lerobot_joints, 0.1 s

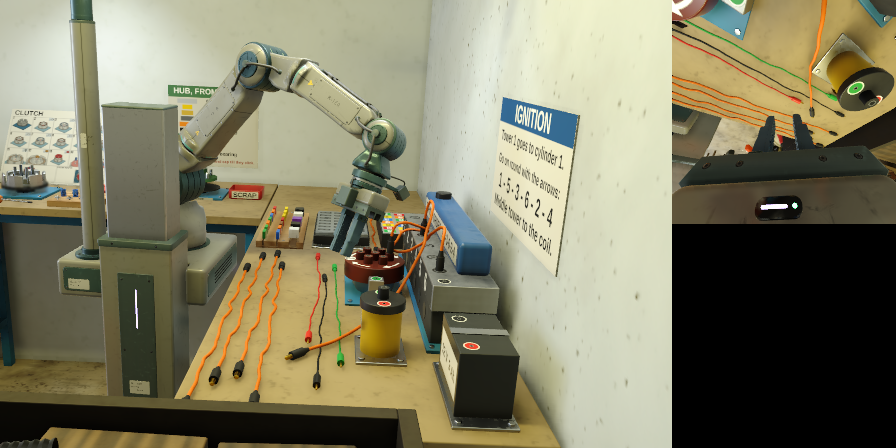R joints 111 36 -13 81 -15 72 -66, -276 -444 159, -25 31 -92, -76 -65 -1, 25. Torso joints 500. Base. Camera -1422 -523 512, 96 8 -26, 9 -99 4
{"j1.pos": 110.6, "j2.pos": 36.3, "j3.pos": -12.5, "j4.pos": 80.7, "j5.pos": -15.2, "j6.pos": 72.2, "j7.pos": -65.8, "grip.pos": 23, "t1.pos": 500.2, "forward.pos": 0.0, "left.pos": 0.0, "turn_left.pos": 0.0}

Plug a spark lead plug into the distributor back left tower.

{"j1.pos": 109.5, "j2.pos": 39.3, "j3.pos": -14.4, "j4.pos": 82.4, "j5.pos": -21.8, "j6.pos": 67.7, "j7.pos": -68.2, "grip.pos": 23, "t1.pos": 500.2, "forward.pos": 0.0, "left.pos": 0.0, "turn_left.pos": 0.0}
